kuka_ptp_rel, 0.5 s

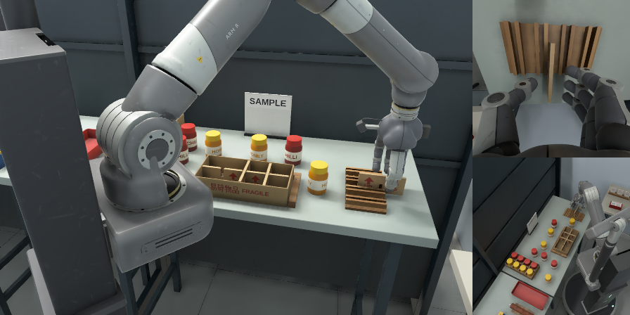R joints -5 43 -23 90 12 58 -86, 676 -97 65, 7 7 -100, 75 66 10, 51, tips 0 -39 176, 30 36 178, 0 36 178, -30 36 178. Torso joints 765. Camera -133 -603 591, 48 74 -48, 83 -55 -1

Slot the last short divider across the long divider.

PTP_REL {A1 0.02, A2 0.14, A3 0.04, A4 -0.11, A5 0.03, A6 -0.03, A7 0.03}
GRIP(34.3)
SET_thumb({thumb_x 0.0, thumb_y 6.4, thumb_z 0.1})
SET_index({index_x 0.0, index_y -7.1, index_z 0.0})
SET_middle({middle_x 0.0, middle_y -7.0, middle_z 0.0})
SET_ring({ring_x 0.0, ring_y -7.1, ring_z 0.0})
